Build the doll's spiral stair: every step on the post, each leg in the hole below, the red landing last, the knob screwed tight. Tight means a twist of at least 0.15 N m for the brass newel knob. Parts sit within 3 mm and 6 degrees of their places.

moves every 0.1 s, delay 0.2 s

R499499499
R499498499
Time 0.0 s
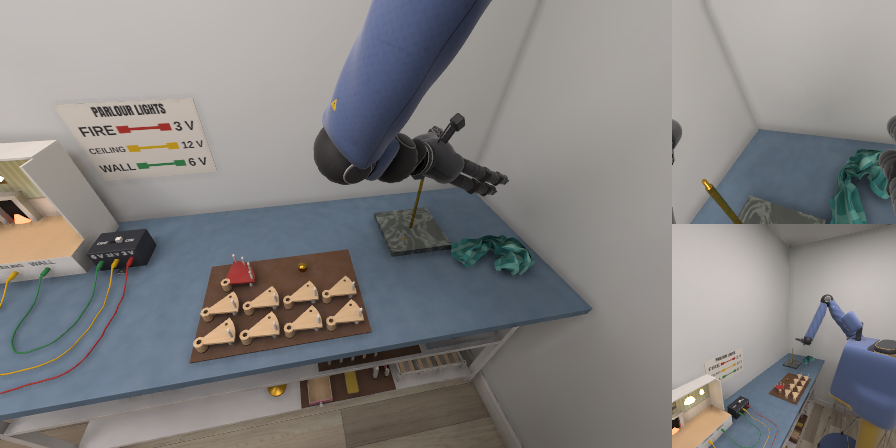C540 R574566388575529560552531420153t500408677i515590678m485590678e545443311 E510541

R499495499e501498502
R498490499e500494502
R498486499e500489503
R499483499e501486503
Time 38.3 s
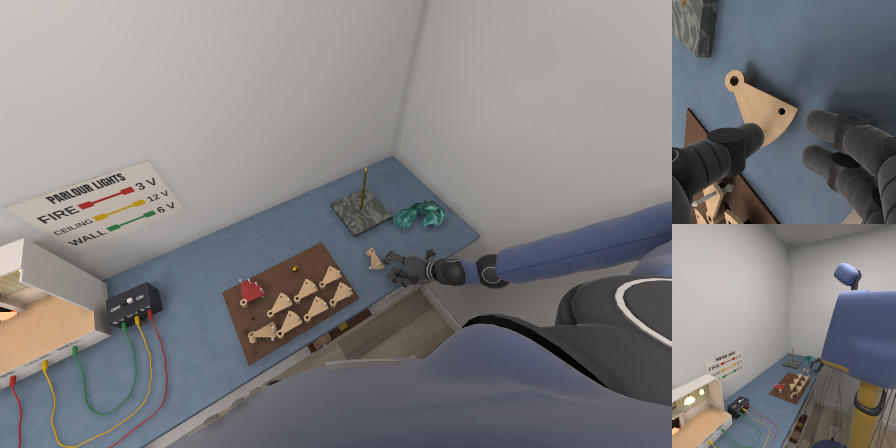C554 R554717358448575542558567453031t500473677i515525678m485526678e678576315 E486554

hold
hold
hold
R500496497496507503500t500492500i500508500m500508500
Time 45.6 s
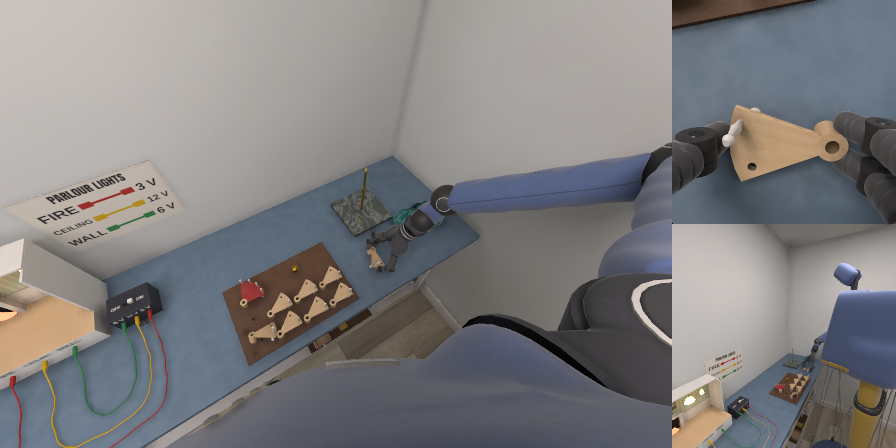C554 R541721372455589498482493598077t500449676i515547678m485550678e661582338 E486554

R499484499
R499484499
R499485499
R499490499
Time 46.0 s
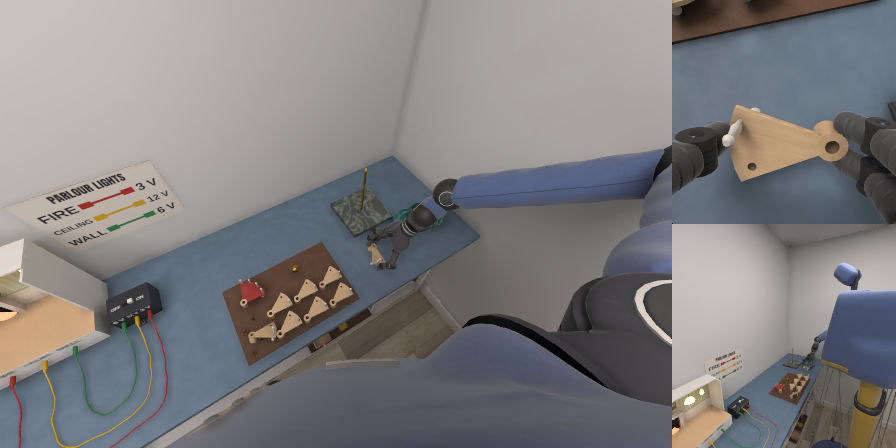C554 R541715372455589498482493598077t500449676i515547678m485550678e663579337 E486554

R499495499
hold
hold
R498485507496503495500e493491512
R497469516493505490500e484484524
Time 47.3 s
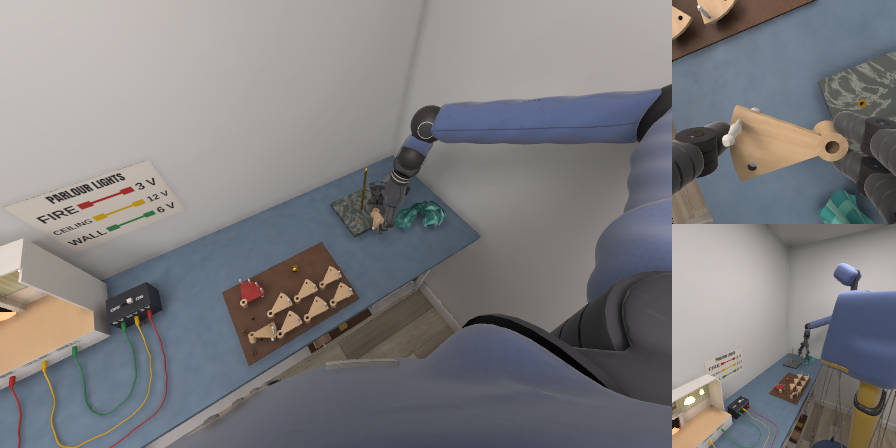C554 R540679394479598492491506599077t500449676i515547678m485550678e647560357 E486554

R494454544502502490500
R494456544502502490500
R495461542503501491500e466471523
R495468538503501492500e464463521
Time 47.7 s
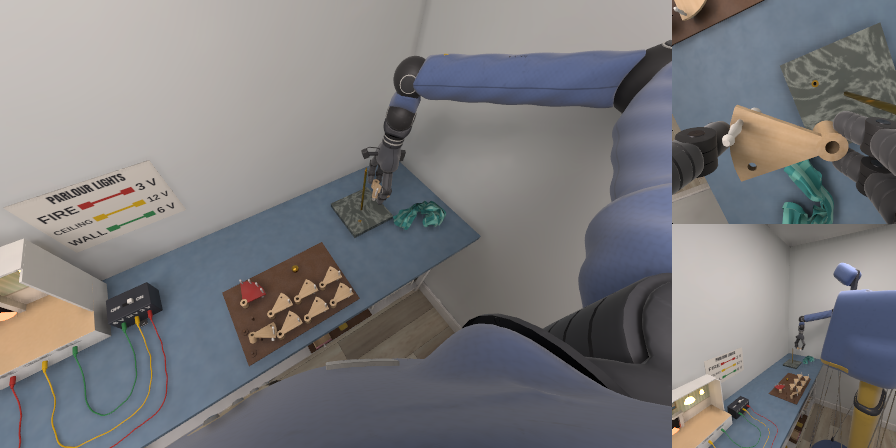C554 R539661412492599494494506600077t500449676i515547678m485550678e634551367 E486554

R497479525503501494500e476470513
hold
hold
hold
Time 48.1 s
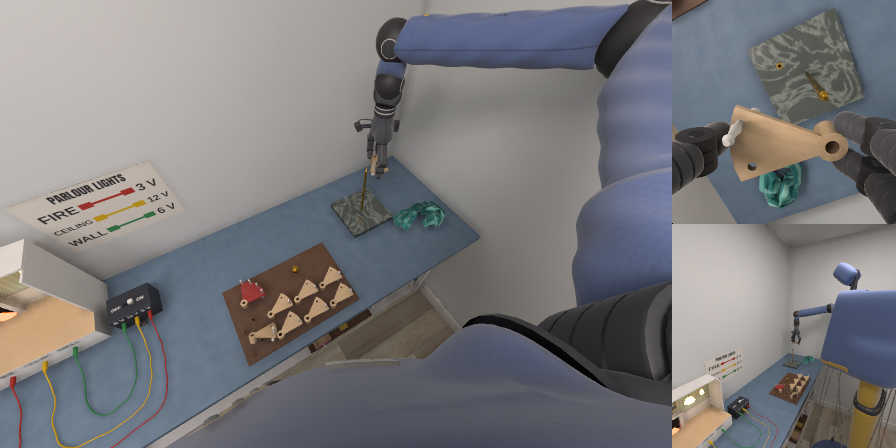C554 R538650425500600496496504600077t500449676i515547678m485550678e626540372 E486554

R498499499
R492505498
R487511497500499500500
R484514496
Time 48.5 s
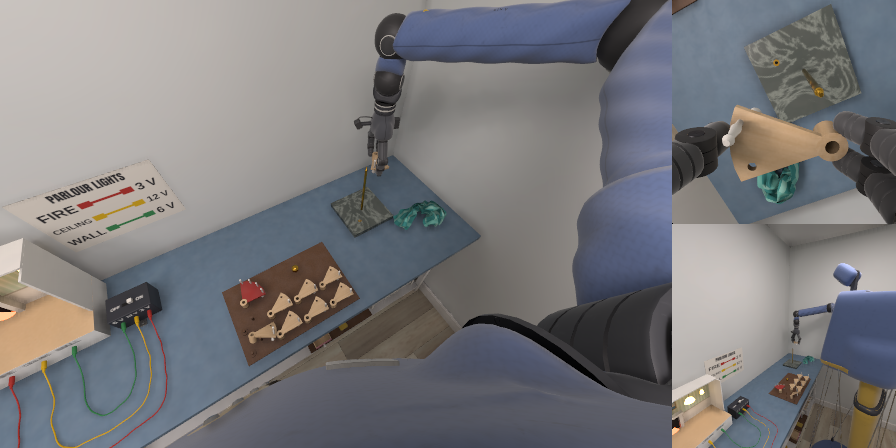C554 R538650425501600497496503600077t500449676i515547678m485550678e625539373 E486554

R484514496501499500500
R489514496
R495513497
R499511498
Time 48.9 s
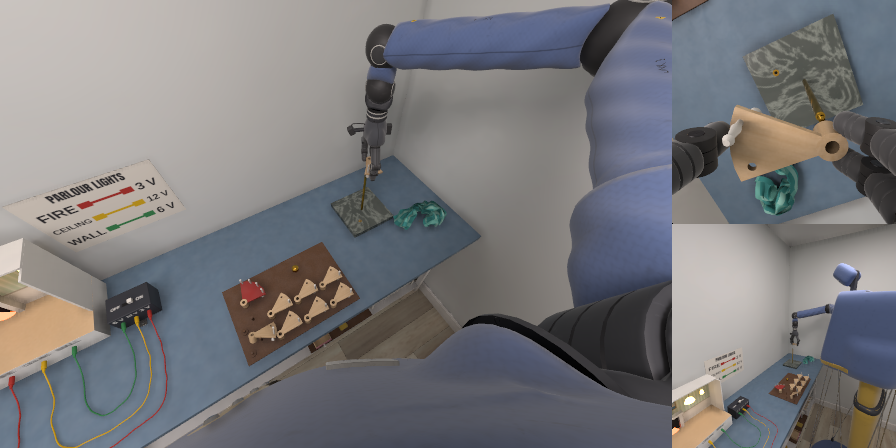C554 R532656424501600497495503600077t500449676i515547678m485550678e620543375 E486554

R500512498
R499517499500500501500
R499523499500500502500
R500525499500500508500
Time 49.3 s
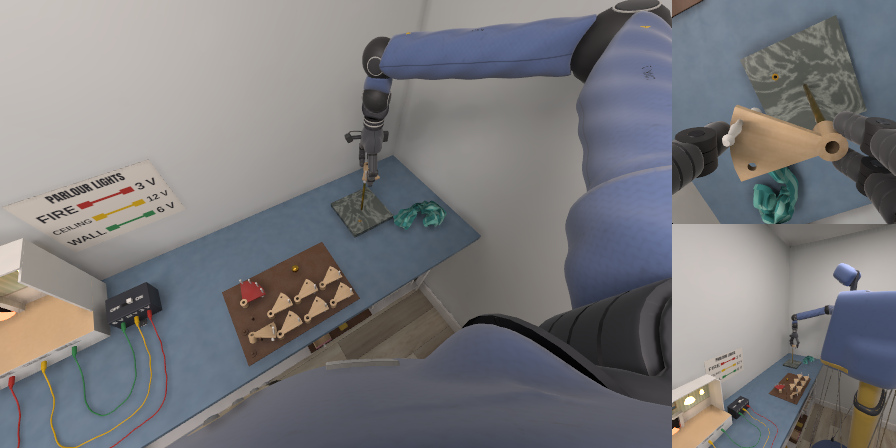C554 R531662424501600497495503600077t500449676i515547678m485550678e620547376 E486554

R501524499500500514500
R503522499500501518500
R503522498499501520500
R502523499499500520500
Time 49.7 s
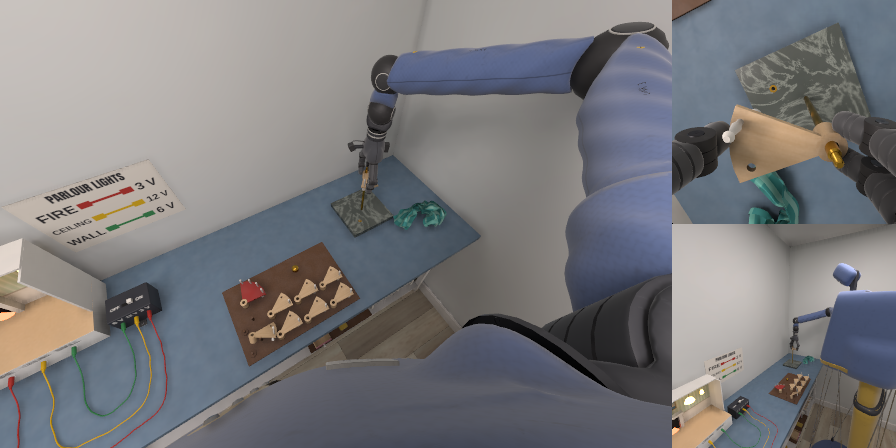C554 R532673424488599497495503600077t500449676i515546678m485550678e630556370 E486554

R502525499500500519500
R500532499500500514500
R500539499
R498543499
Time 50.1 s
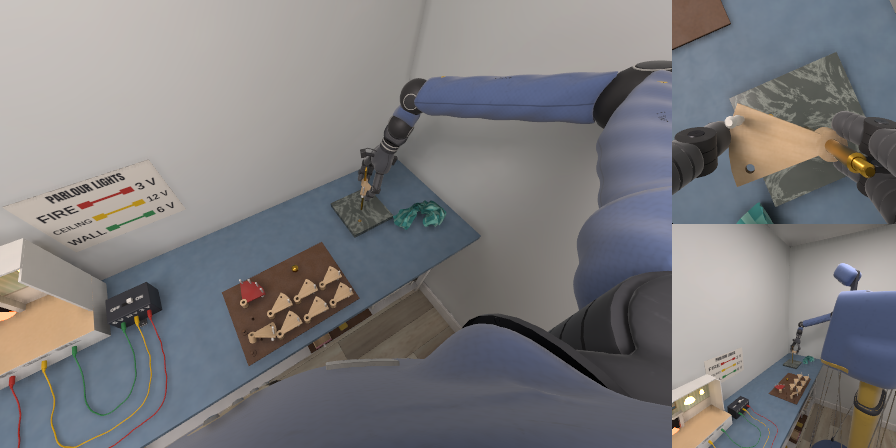C554 R532684425463593496495503600077t500449676i515546678m485551678e640566362 E486554

R498544499
R499545499
R499544499
R499537499
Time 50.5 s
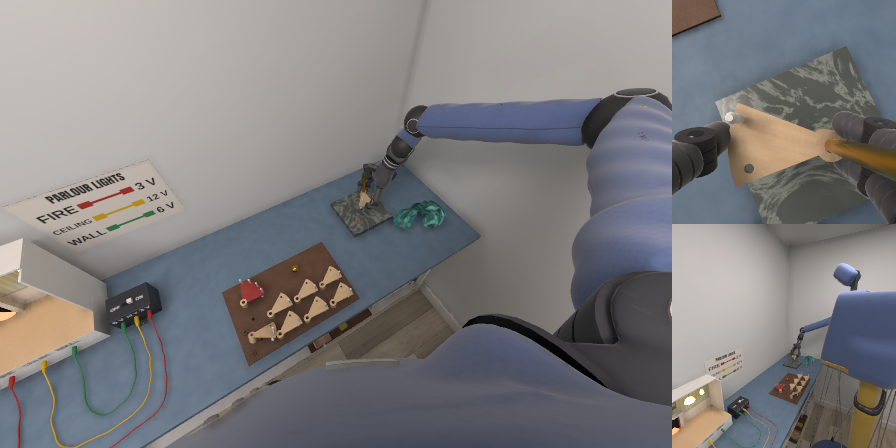C554 R532702425461592495494503600078t500449676i515546678m485551678e637577362 E486554

R500529499
R500519499
R499512499
R499505499
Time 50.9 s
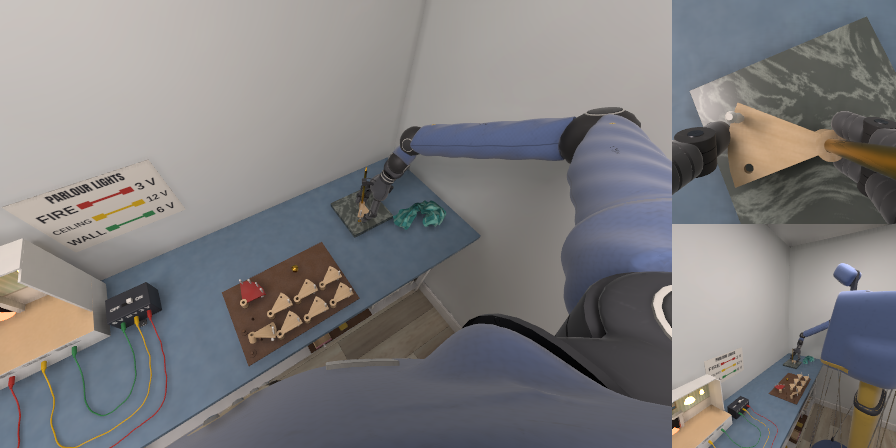C554 R532717425460592495494503600078t500449676i515546678m485551678e633584362 E486554

hold
hold
Rt500509500m500492500
R499500499t500504500i500498500m500497500
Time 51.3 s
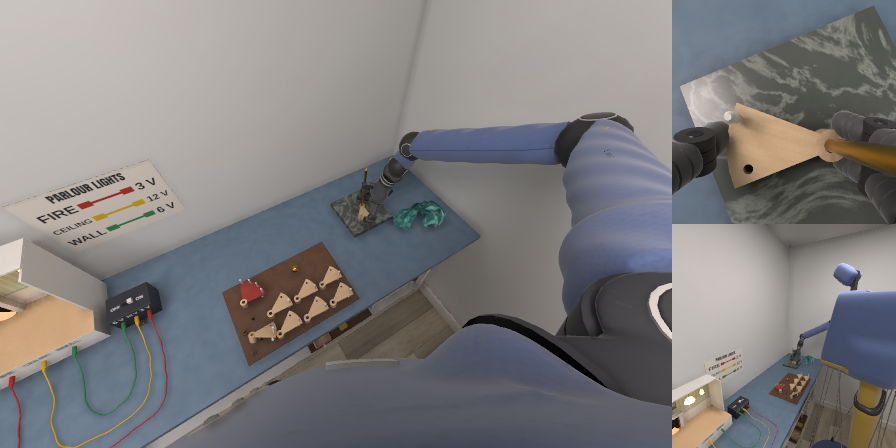C554 R532719425460592495494502600079t500447677i515546678m485551678e633585363 E486554

Rt500499500i500501500m500501500
R500498499t500498500i500502500m500502500
R507492499t500497500i500504500m500504500
R514482499t500497500i500504500m500505500
R516466499t500491500i500513500m500509500e516480494
R513453498t500493500m500506500e517475494
R508445499t500496500i500508500e516474494
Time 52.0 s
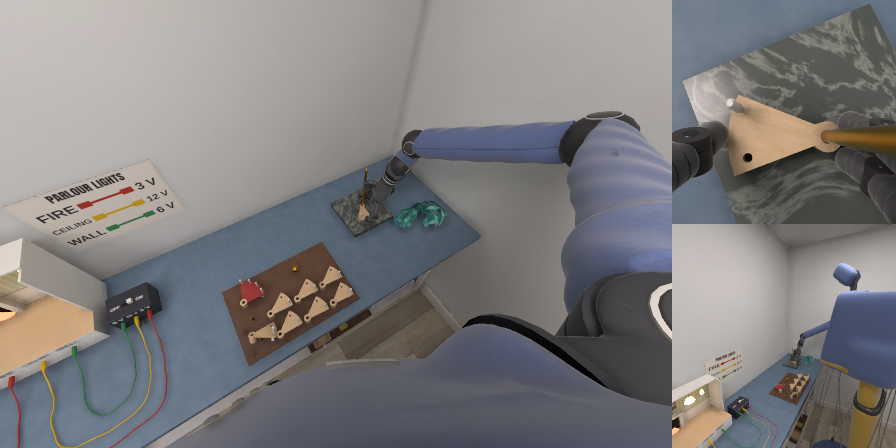C554 R536715425460592496494502600088t500444677i515551678m485555678e638581360 E486554

R506443499499500500500i500502499e513475496
R506440500e513474495
R506440500e512474495
R506441500e512475493
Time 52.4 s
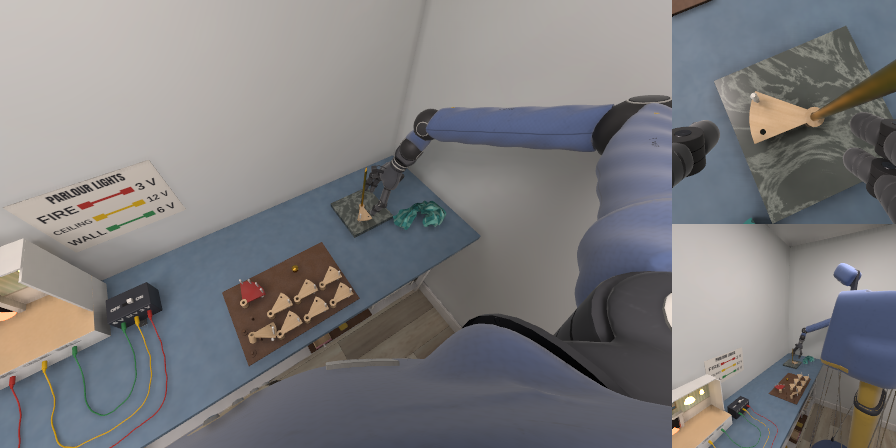C554 R540693425460592496495502600100t500438677i515561678m485560678e645570357 E486554

R506440499e511477493
R506440498e508477496
R501444494499497500500e506478496
R485462480500489500500
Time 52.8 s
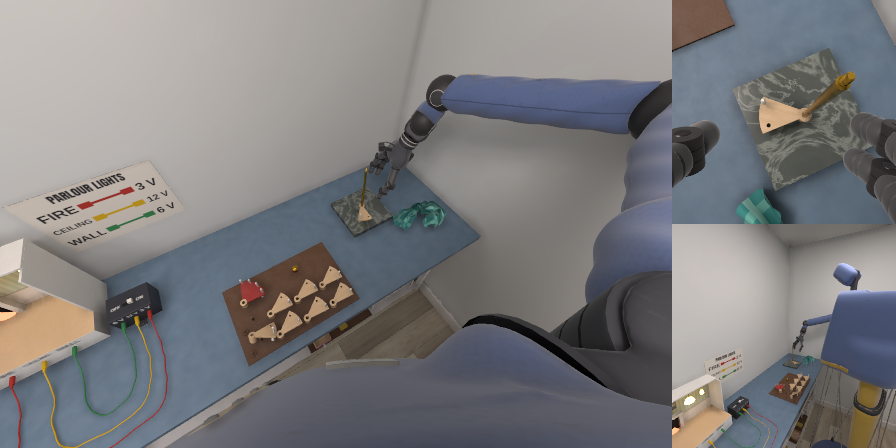C554 R543669425460591496495502600100t500438677i515561678m485560678e651559353 E486554

R467486462501481501500
R454507452501476501500
R452519449501475501500e477510519
R451525449501474502500e473511521
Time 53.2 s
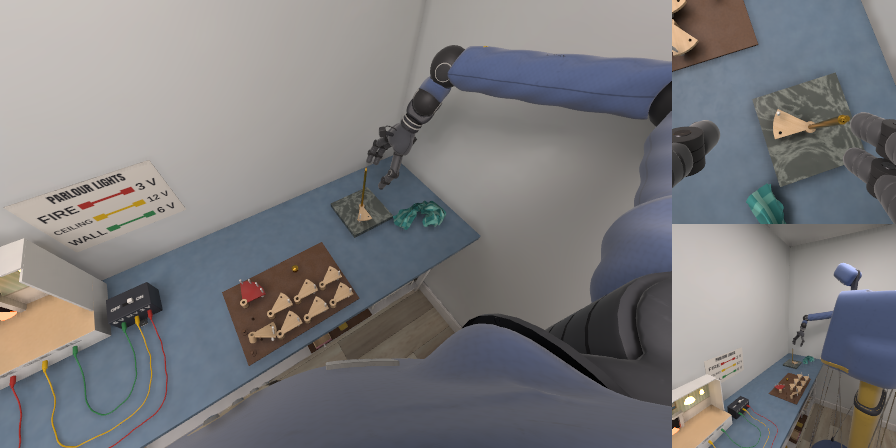C554 R535657416460591491477500597100t500438677i515561678m485560678e648557356 E486554

R451525449501474503500e469513523
R451524448501474503500e464515525
R451524448501475502500e462516524
R451524449500475502500e457516525
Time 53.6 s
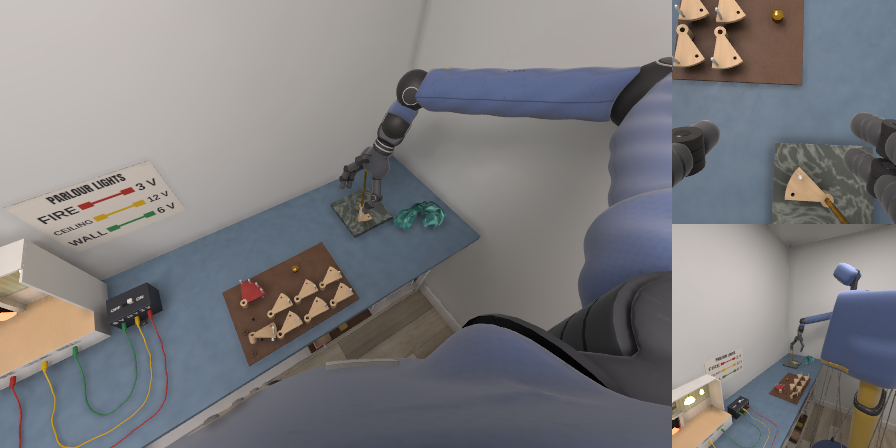C554 R515668395464591478443497582100t500438677i515561678m485560678e636562366 E486554

R452524450500476503500e453517525
R453523451500476503500
R454523451500476503500
R455522453500477502500
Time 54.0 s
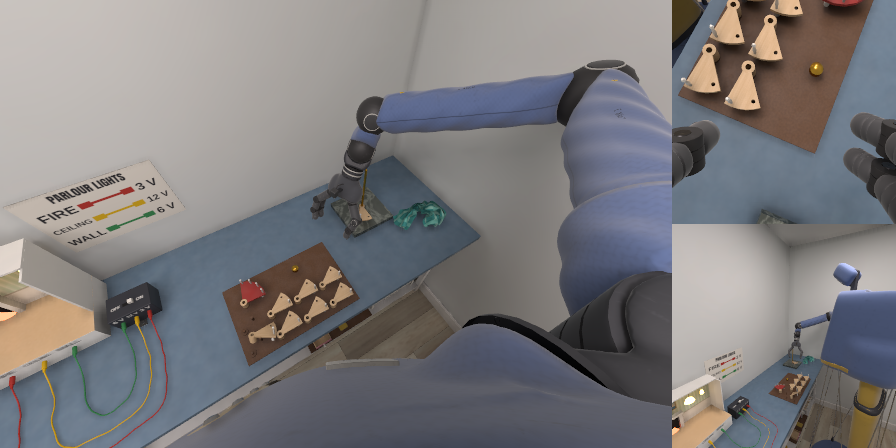C554 R495678374471590467418494557100t500438677i515561678m485560678e616568376 E486554

R456521454500478502500e441516518
R456521454500478502500e438514516
R456521455500478503500e435515513
R457522455499478502500
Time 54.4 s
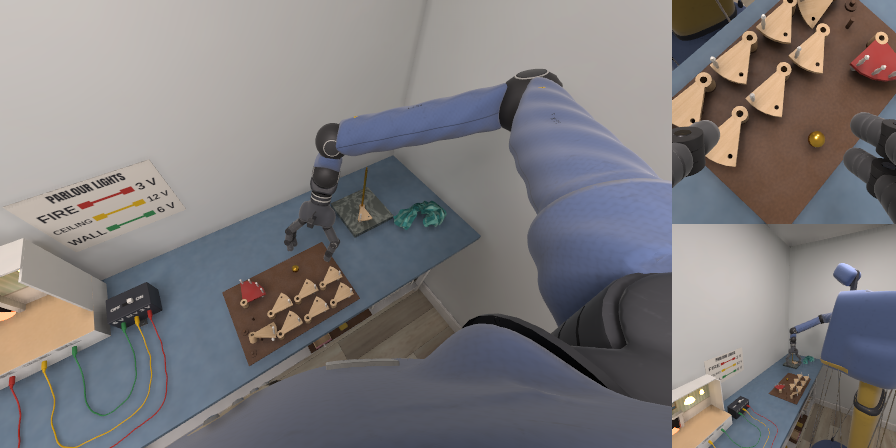C554 R477688354481589458404492527100t500438677i515561678m485560678e591576384 E486554

R457521455499478502500
R457521455499478502500
R457521455499479502500e426515498
R460519459499481502500
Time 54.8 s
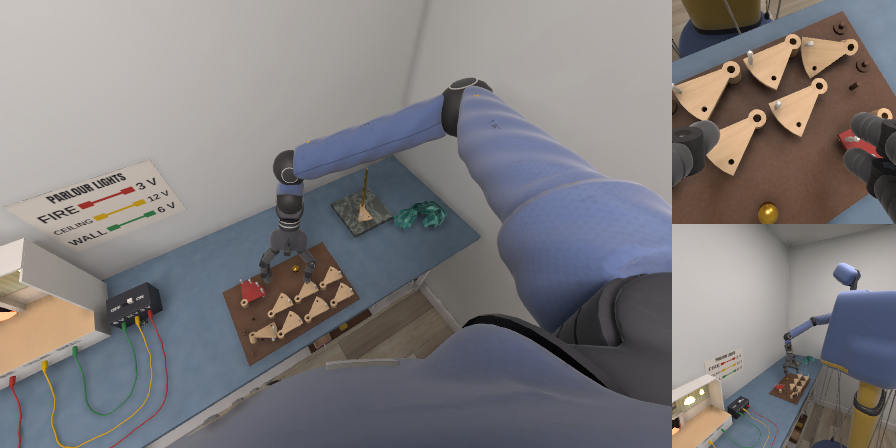C554 R460698336492588452401489495100t500438677i515561678m485560678e562583387 E486554

R464517463500482502500
R473512472500487501500
R483508481500491500500
R492503491
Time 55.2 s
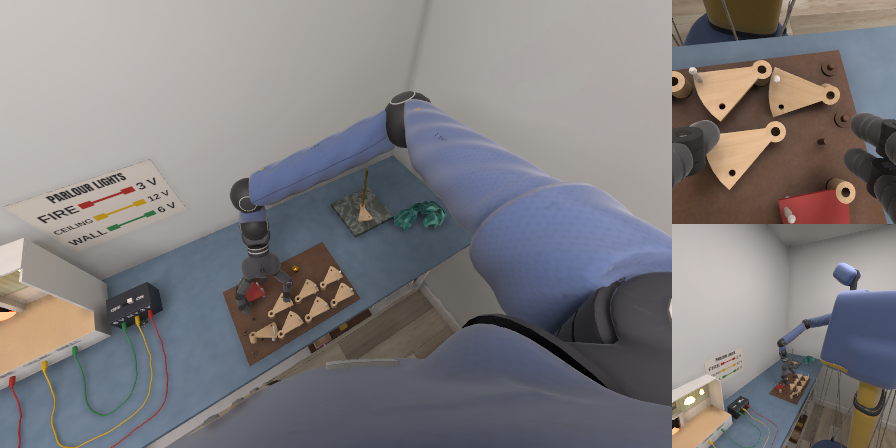C554 R445706320504587450406486468100t500438677i515561678m485560678e536588384 E486554

R497500497
hold
R500499499
R499500498t500505500i500495500m500495500
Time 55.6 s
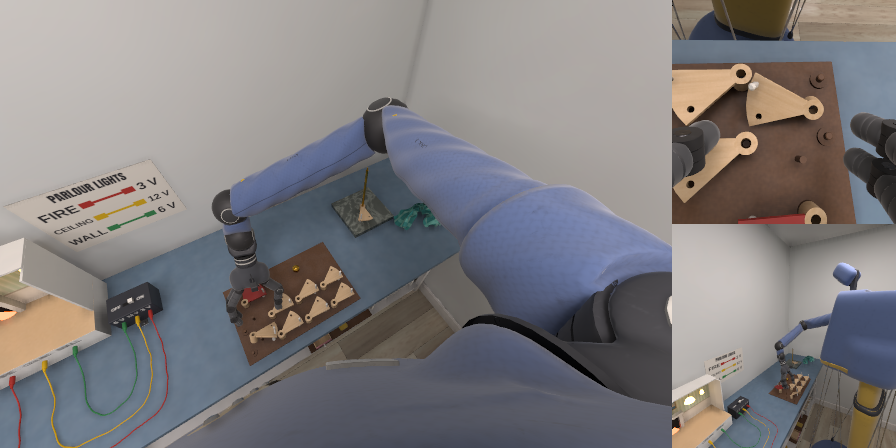C554 R442707317507587450408486463100t500438677i515561678m485560678e532589383 E486554

R499506494500500500500t500506500i500494500m500494500
R500512491499499499500
R501516489498499499500
R501516489498500499500i500498500
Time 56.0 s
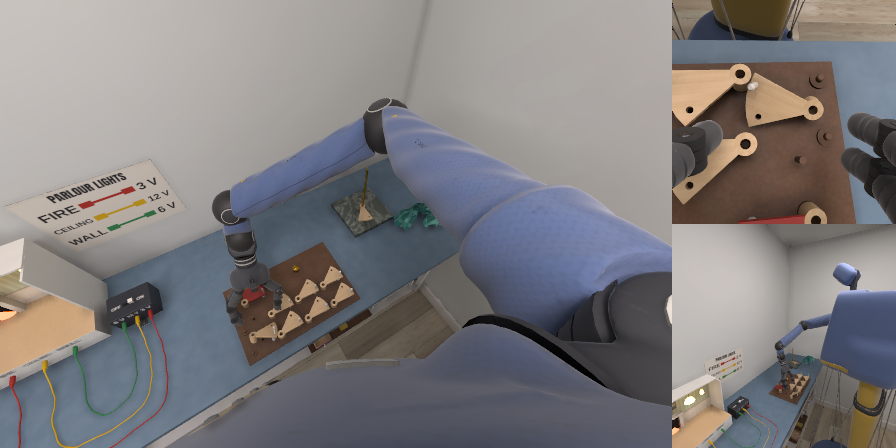C554 R442708316507587450408486464093t500442677i515557678m485557678e531590383 E486554

R502517489499500499500e495511495
R501516490499499499500t500498500i500498500m500498500
R500513490t500501500i500500501m500500501
R500511491t500501500
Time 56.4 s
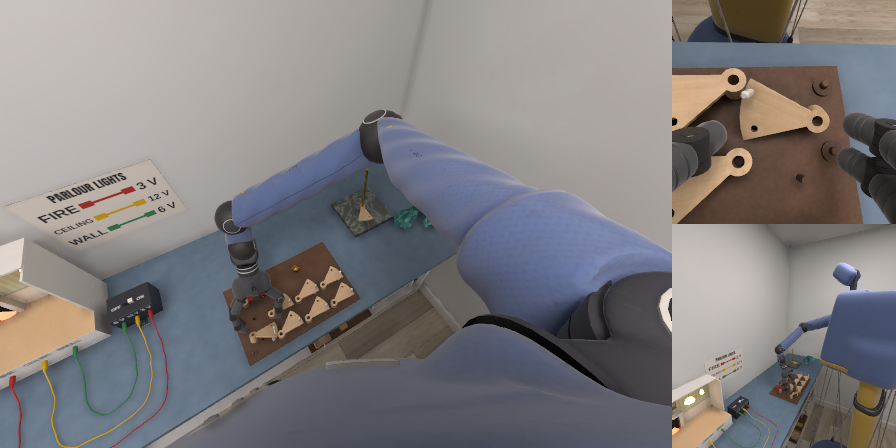C554 R443715312508585448408487463089t500444677i515555678m485554678e529595381 E486554

R501510492
R501510493
R501510493
R501509492
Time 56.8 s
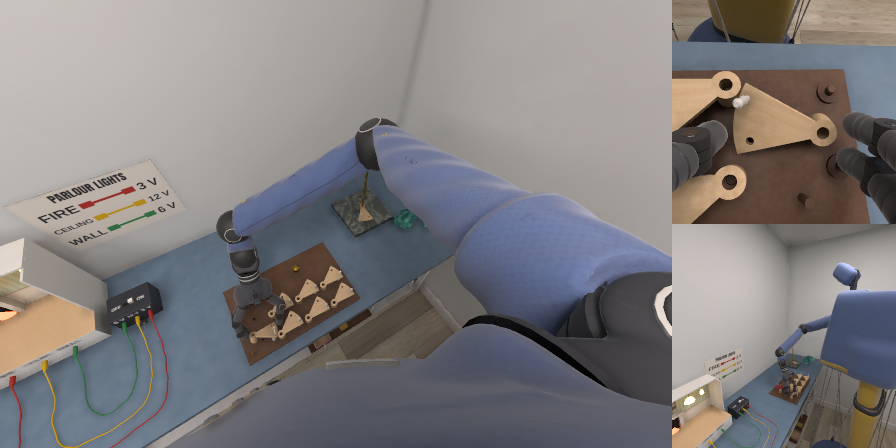C554 R443721309509585447408487462088t500444677i515555678m485555679e528600379 E486554

R500505494m500500499
R500502497
R500502498
hold
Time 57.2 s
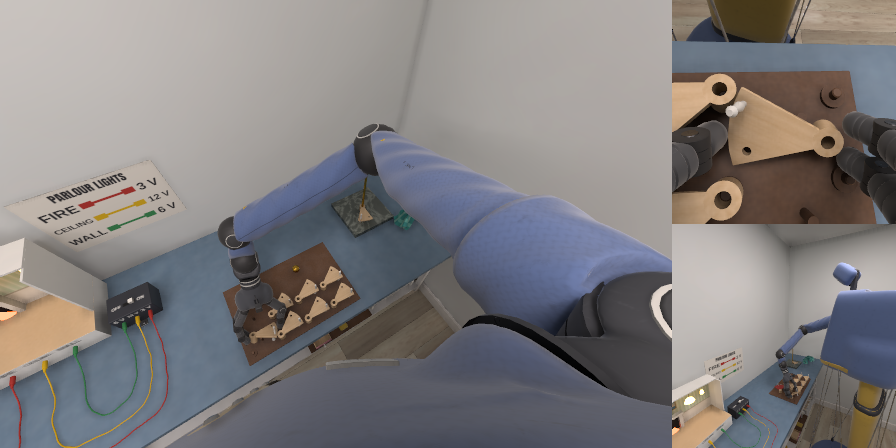C554 R443724307510585448408488462088t500444676i515555679m485554678e527601378 E486554

R500501498500501501500
R500499498505502503500
R500497499509503505500
R500496499507502504500
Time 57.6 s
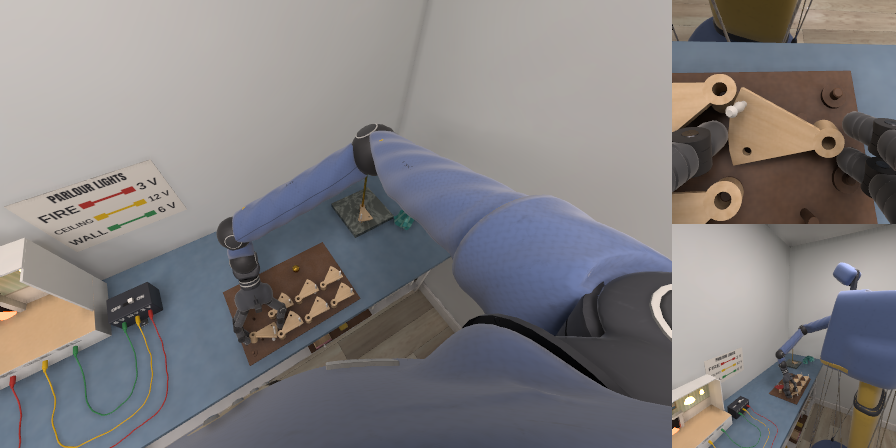C554 R444724307510585449408488463088t500445676i515555679m485554678e527601378 E486554

hold
hold
hold
Rt500505500i500496499m500495500
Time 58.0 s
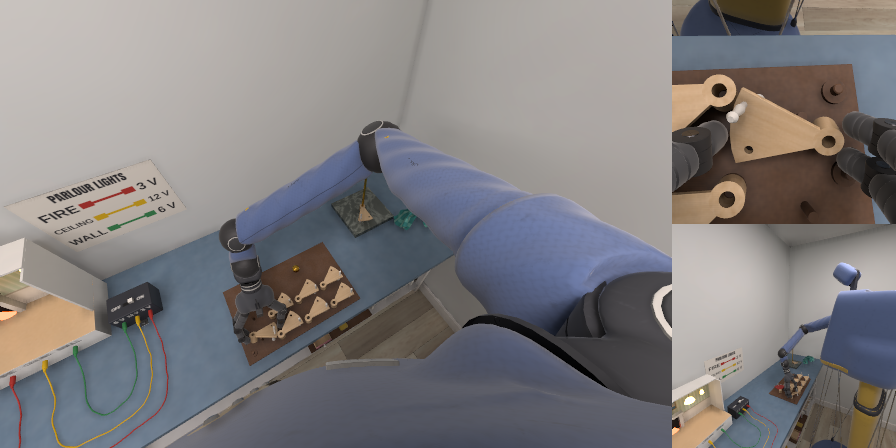C554 R443723307506590456408488463088t500444677i515555679m485554678e529600379 E486554

hold
Rt500505500i500495500m500495500
Rt500501500i500499500m500499500
Rt500504500i500497500m500497500
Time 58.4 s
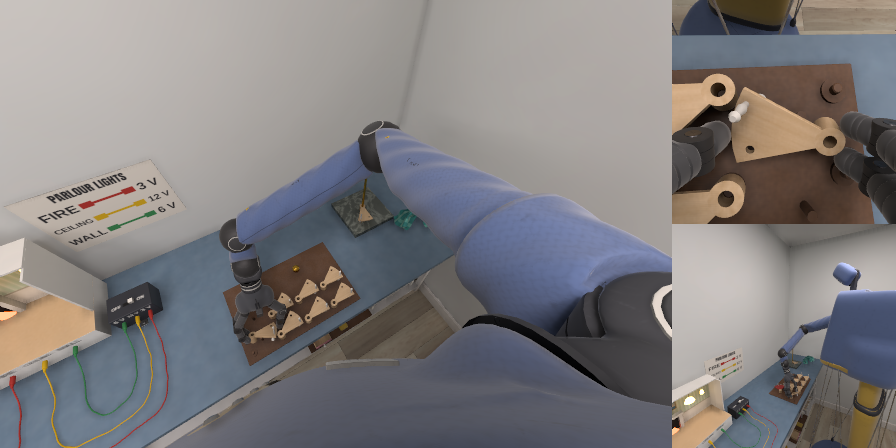C554 R443723307505589456408487464081t500448677i515551678m485551678e530600379 E486554

Ri500498500
Rt500505500i500497500m500496500
hold
Ri500497500
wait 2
R499500499500497500500
R498500499500493500500
R496499499500491500500e481491499
R496499499500490500500
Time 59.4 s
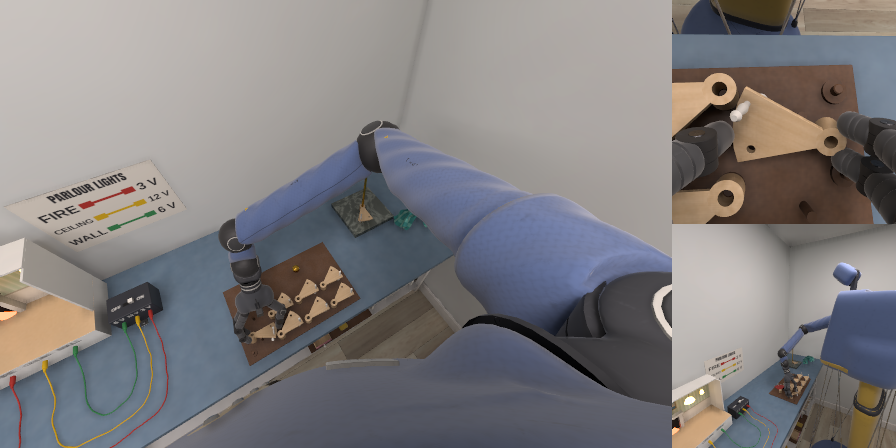C554 R443724307507589456410487459079t500449677i515550678m485550678e527599379 E486554

R497499499501491500500
R498500499501492500500
hold
R499499499500498500500
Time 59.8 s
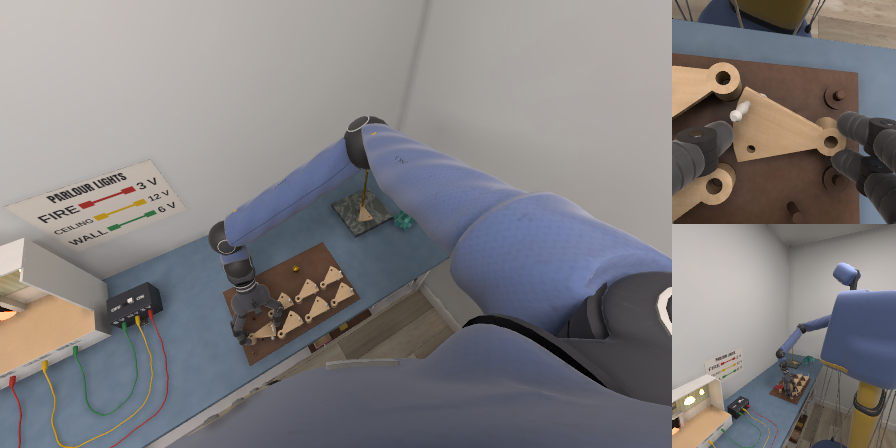C554 R443723307513590457415487448078t500449677i515550678m485550678e520596378 E486554

hold
hold
Rt500503500m500497500
Rt500501500i500499500m500499500
Rt500499500i500501500m500501500
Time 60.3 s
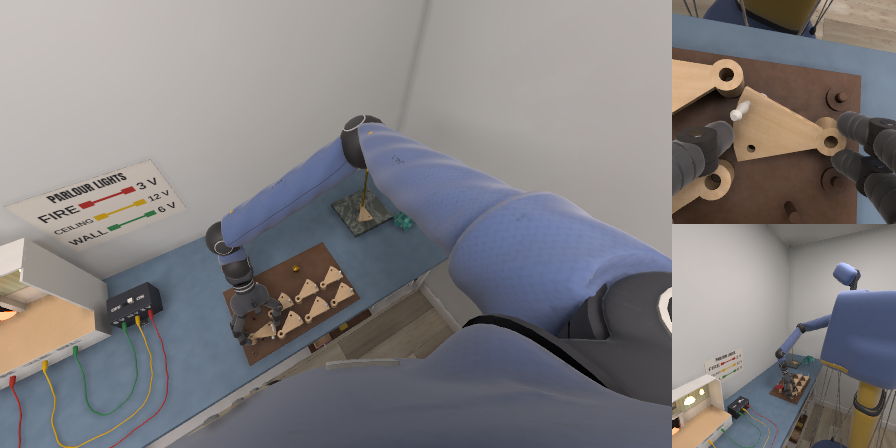C554 R442723307513590458416487447080t500448677i515551678m485551678e519596378 E486554

Rt500498500i500502500m500502500
Rt500497500i500504500m500504500
Rt500496500i500504500m500504500
Rt500496500
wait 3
R499500498500501500500
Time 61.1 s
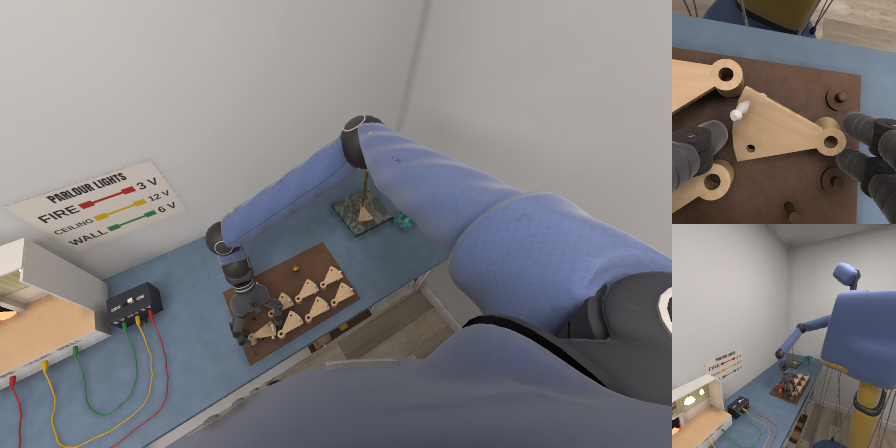C554 R442723307513590458416487447089t500444677i515555678m485555678e519596378 E486554

R500500497500503499500
R501500497501506498500
R501500496501507498500
R500500496501508499500
R500500496501508499500
